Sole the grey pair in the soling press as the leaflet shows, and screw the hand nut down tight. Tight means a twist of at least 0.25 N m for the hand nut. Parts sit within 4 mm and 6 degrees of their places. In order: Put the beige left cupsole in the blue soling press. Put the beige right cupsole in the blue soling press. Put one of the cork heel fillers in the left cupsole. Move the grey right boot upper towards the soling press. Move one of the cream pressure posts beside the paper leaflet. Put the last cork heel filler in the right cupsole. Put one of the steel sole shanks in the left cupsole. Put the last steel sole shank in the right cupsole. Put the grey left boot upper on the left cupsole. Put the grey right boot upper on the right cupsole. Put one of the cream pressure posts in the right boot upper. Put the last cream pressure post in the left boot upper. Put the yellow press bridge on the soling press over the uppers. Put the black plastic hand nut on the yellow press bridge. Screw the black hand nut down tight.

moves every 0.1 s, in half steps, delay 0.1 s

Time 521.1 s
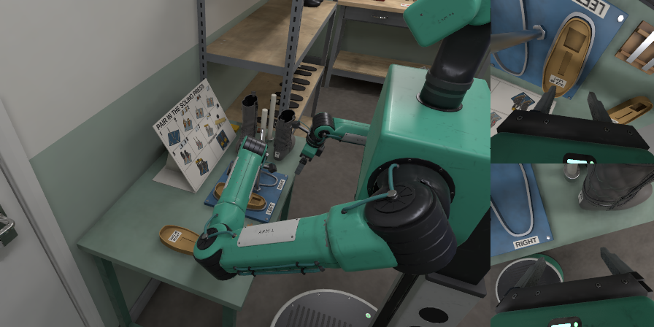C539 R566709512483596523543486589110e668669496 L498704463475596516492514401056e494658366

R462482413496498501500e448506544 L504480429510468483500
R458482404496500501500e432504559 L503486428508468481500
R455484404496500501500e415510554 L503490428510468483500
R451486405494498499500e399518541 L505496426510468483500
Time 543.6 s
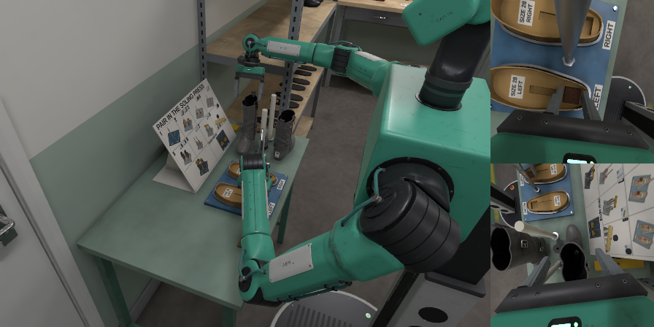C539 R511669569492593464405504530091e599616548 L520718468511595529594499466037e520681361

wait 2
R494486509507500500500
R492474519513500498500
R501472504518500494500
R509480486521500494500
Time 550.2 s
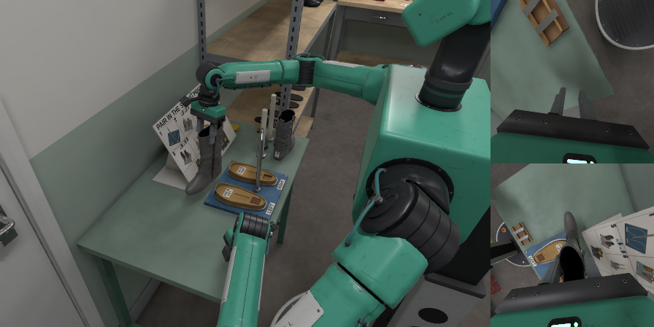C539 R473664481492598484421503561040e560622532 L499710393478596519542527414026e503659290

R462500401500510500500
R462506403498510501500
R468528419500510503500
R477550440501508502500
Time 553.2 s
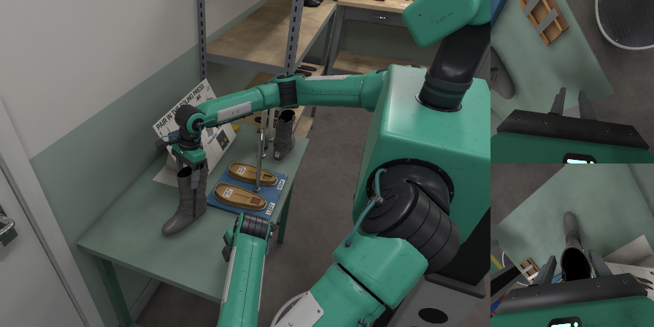C539 R461683452490598485430504571076e543632513 L499710393478596519542527414026e503659290

R504488502 L508496507499496498540
R503476500 L518492517501490494540
R503456500 L530486530503482490540
R503432500 L537482539504476485520
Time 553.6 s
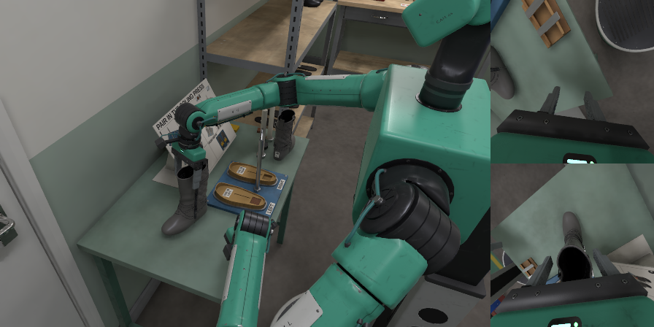C539 R461681452490598485430504571082e543631513 L500709394479596519546527415059e503661292

R509424516501508502500 L542482549504472482500
R525436539504520499500 L544484555502470483500e504538568
R542454566504530499472 L542490559502468483500e506536574
R552472586504534499500 L534498562501468482500
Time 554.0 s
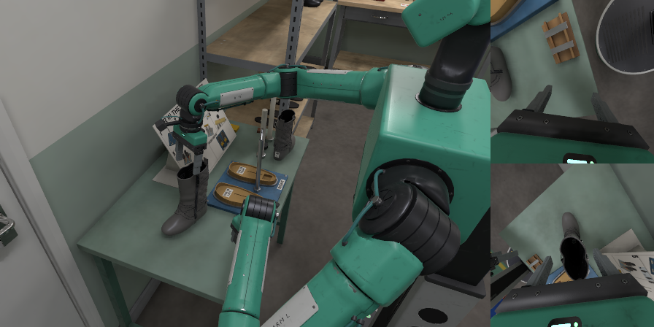C539 R463667455489598487435503576082e544624517 L509706404488598518565522427079e504669304

R558484596504536499500 L526508563500470483500
R560490595504536499500 L519518561500470483500
R558492594504536499500 L509528556500470483500
R558494594504536499500 L502536549500470483500
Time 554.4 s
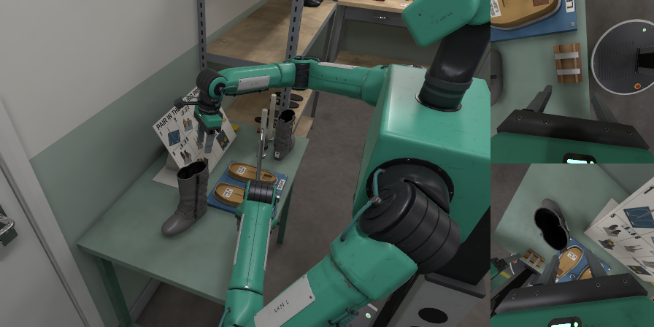C539 R475663475486599493457500590054e558622531 L514708418497599516583511445079e508676320

R558494594506536501500 L499538536499474486500
R560492595504534502500e580482542 L500536517498480491500
R560492593504534502500 L502526503499488496500
R560492592504536502500 L502512499
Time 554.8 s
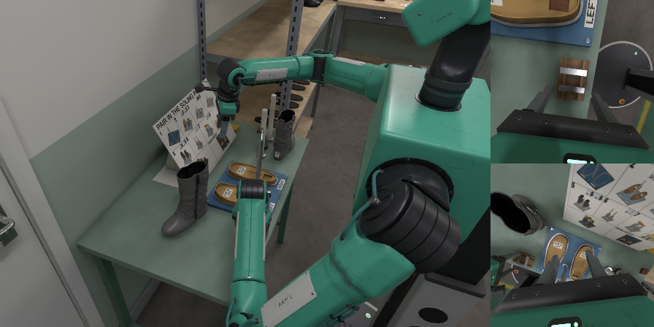C539 R488662496484599500483497599054e577619541 L514716426505599514593501462079e513681327

R557494592504536505500
R558494594504536505500
R558492594504536505500
R558492594504536505500
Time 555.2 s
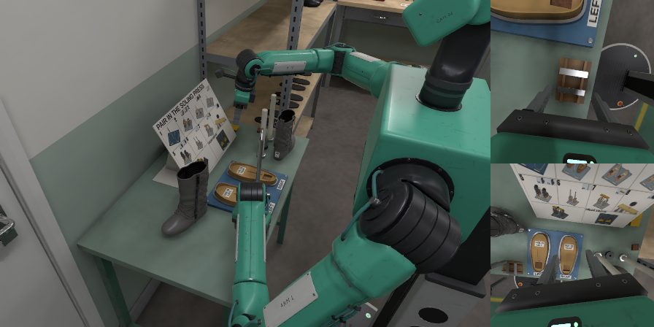C539 R501661517482598507511495599054e596616548 L515718426506599515593500464079e514682327

R558492594505534506500
R558492594503534508500
R560492592503536508500
R560492592503536508500
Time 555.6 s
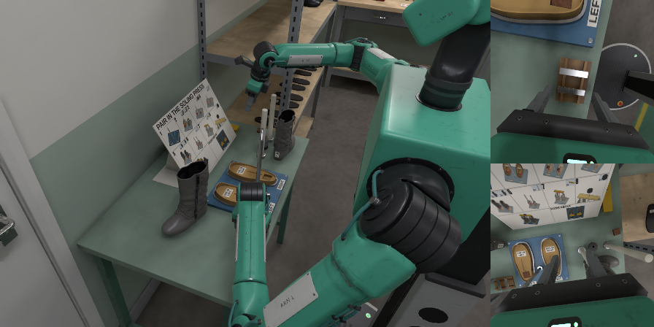C539 R514659538480597514537494593054e615611550 L515718426505599515593500464079e514682327

R557492592503534508500
R558492594503534510500
R557494592503534510500
R556496588503532510500
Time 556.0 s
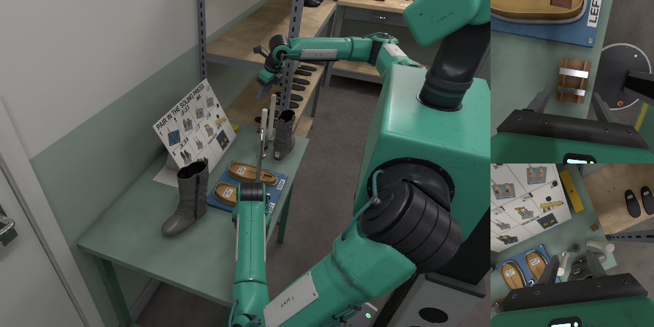C539 R526658559479595521560496580054e631606549 L515718426505599515593500464079e514682327

R547504572502528509500
R532518549500522507500
R515520524501512504500
R505510506
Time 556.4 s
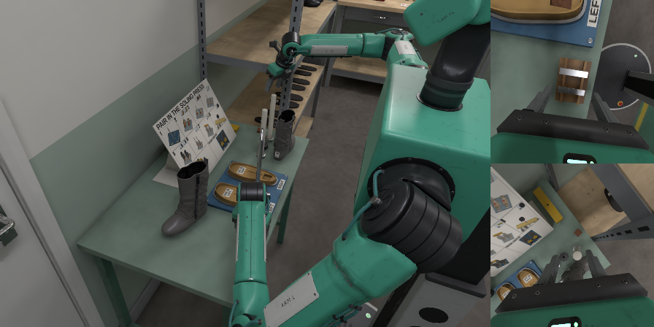C539 R536660575477594527576500565054e640602548 L515718426505599515593500464079e514682327

R502500499
hold
hold
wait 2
R498496494
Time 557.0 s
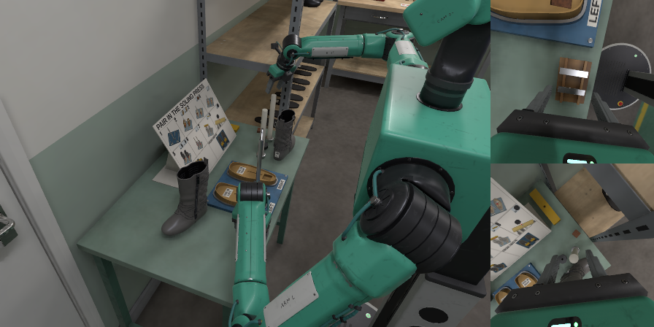C539 R537661577477594527577500564054e641602547 L515718426505599515593500464079e514682327

hold
hold
R502496496
hold
R503498498501502502500
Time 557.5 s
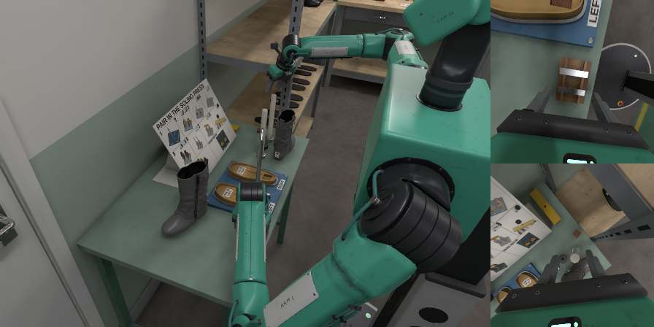C539 R537661576477594527577500564054e641602547 L515718426505599515593500464079e514682327

R503510498
R508526497500500503500
R508534497
R505536496
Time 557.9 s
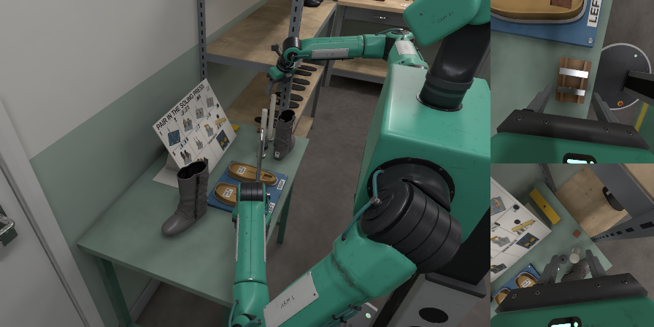C539 R537664576476593528577501563054e642601547 L515718426505599515593500464079e514682327

R500530497
R500522497
R500510497
hold
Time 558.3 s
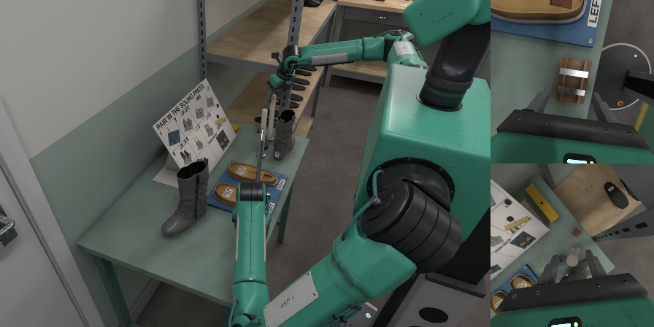C539 R538671576476593527577501563054e641603547 L515718426505599515593500464079e514682327

hold
R502498496500500500460
R502498496500500500460
R502498499500500500460
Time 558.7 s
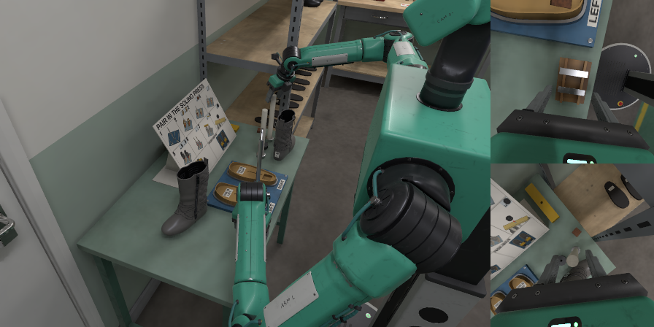C539 R538672576476593527577501563042e641603547 L515718426505599515593500464079e514682327

R502496499500500500469
hold
hold
R500492497
R500480497
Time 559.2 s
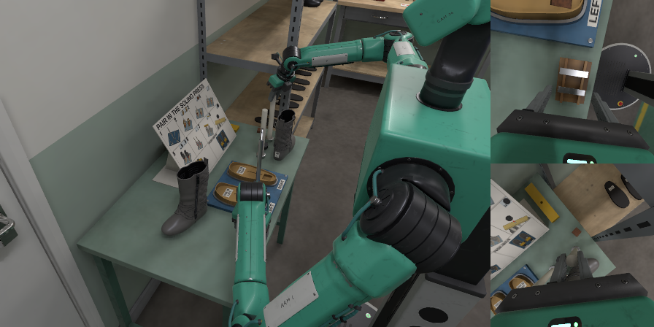C539 R538672576476593527577501563021e641603547 L515718426505599515593500464079e514682327

R500464497
R500444497
R502444496
R503468498
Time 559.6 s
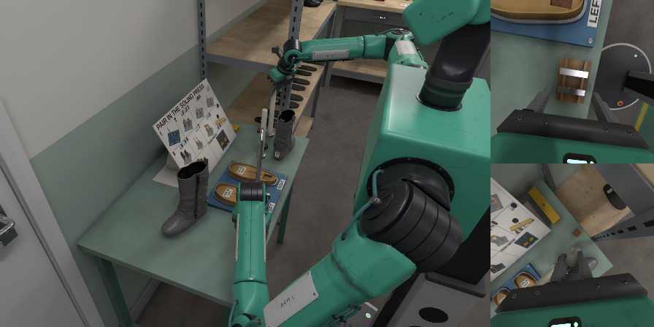C539 R538664576476593527577501564021e642602547 L515718426505599515593500464079e514682327

hold
hold
hold
R487492482
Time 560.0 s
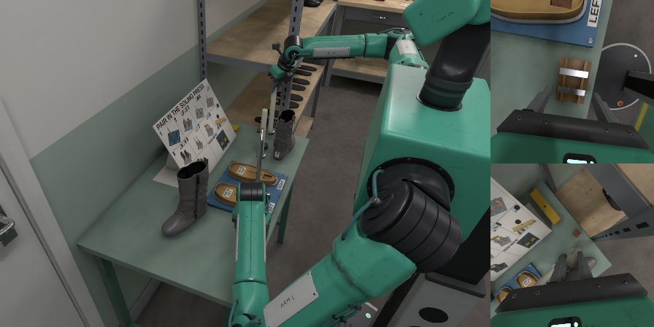C539 R538662576476593527577501564021e642601547 L515718426505599515593500464079e514682327

R471486465
R453484451503500500500e458516511
R442484443
R433482438
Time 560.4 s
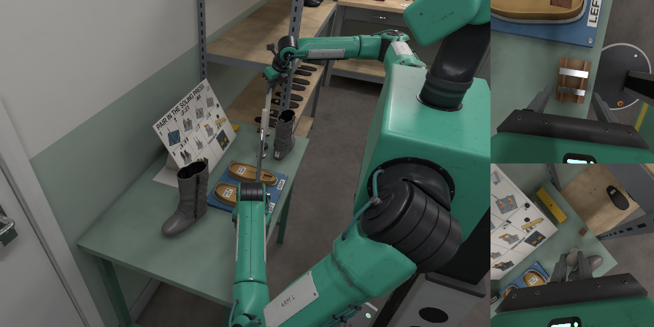C539 R530660569476593528577500563021e637603548 L515718426505599515593500464079e514682327

R430490438
R427498440
R427506443
R432516446
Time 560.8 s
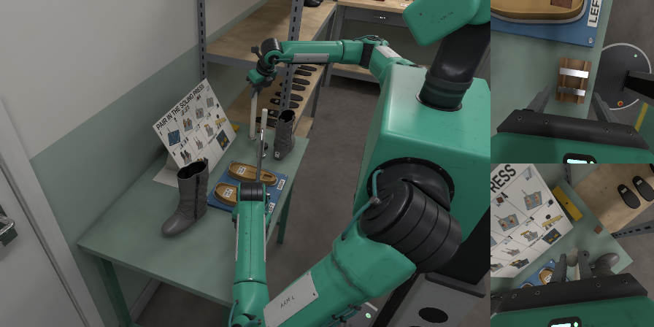C539 R514659556476593528577500563021e622609550 L515718426505599515593500464079e514682327

R442526454
R465532467
R485532481
R497526492
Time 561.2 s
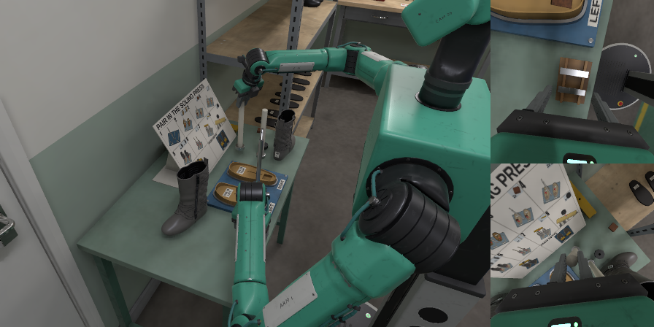C539 R503666548476593528577501564021e608616549 L514718426505599515593500464079e514682327

R499520496
R502516496
R502512496
R500506497502500499500
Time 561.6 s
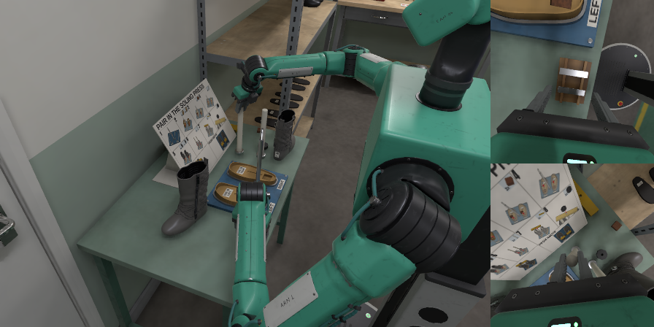C539 R503672548476593528577501563021e607618549 L515718426505599515593500464079e514682327

R500502497
hold
hold
R502502499500500500525
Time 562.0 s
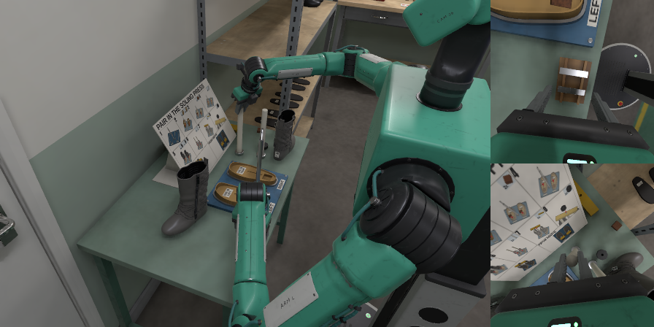C539 R503672548477593528577500563021e607618549 L515718426505599515593500464079e514682327

hold
hold
hold
R502494496
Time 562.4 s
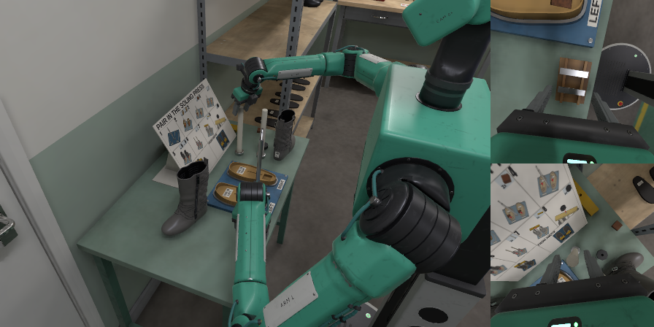C539 R503673548477593528577500563046e607618549 L515718426505599515593500464079e514682327

R502482496
R500468497e494486502
R500448497
R501432502
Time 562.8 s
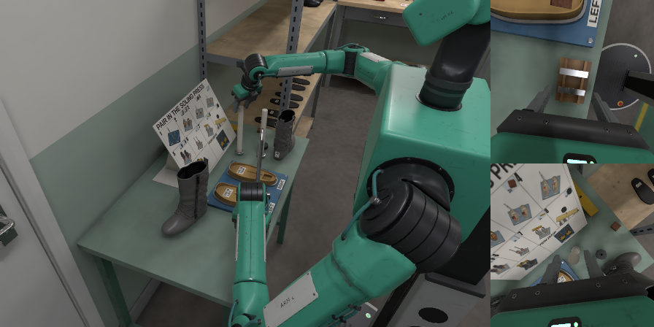C539 R503668548477593528577500563046e607617549 L515718426505599515593500464079e514682327

R504432519497504500500
R507446542494510499510
R508490564492520499500
R507536575486528498500
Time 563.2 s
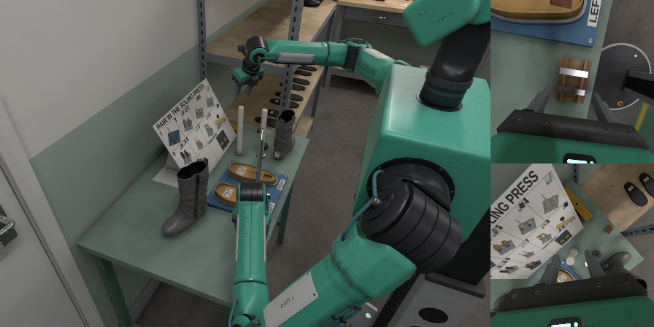C539 R504656554478594526581502559056e607613550 L515718426505599515593500464079e514681327

R500572563483530498500
R491588544484530499500
R491598527486532498500
R497600520488532497500
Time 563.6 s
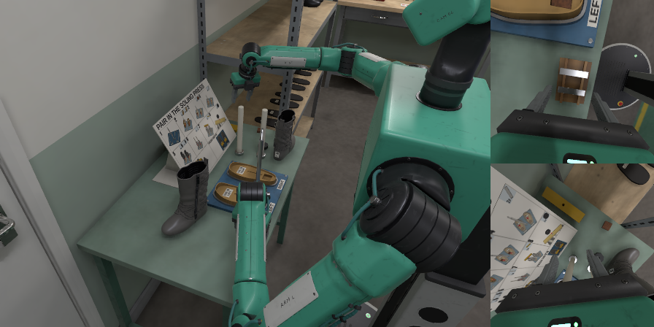C539 R503673567485597518592507539056e605617549 L515718426505599515593500464079e514681327

R510600523488532497500
R524594532488532497500e483530490
R541582541486532495500e491520494
R555570549488534494500
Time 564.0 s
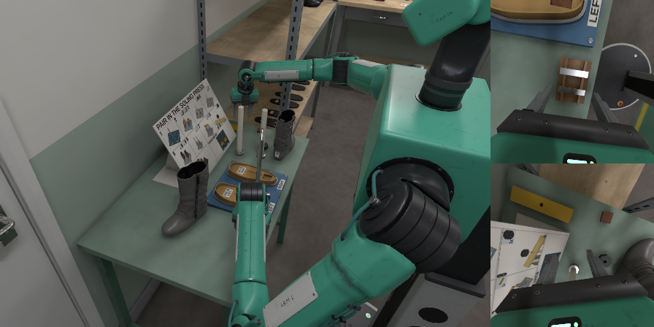C539 R506695574492599511599507515056e600624547 L515718426505599515593500464079e514682327

R565560553490534493500
R569554555490532493500
R569550555491526494500
R563546550494520495500
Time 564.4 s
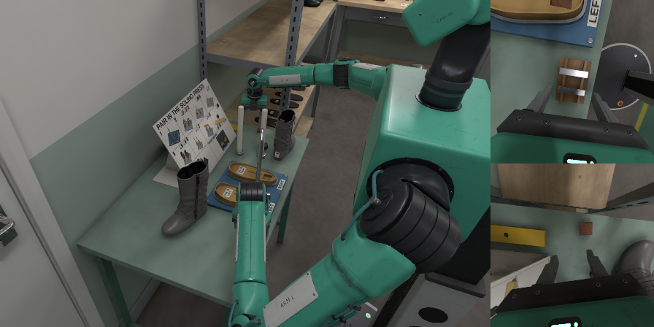C539 R520708586498600503599502489056e602628546 L515718426505599515593500464079e514682327

R545542533498512497500
R523536517499506498500
R509520506
R503504500
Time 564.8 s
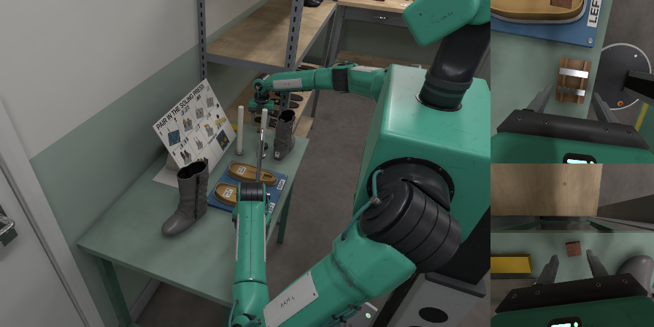C539 R528718593501600500598499481056e601631545 L515718426505599515593500464079e514682327

hold
hold
R506510498501502502500
R507524500
R506524501
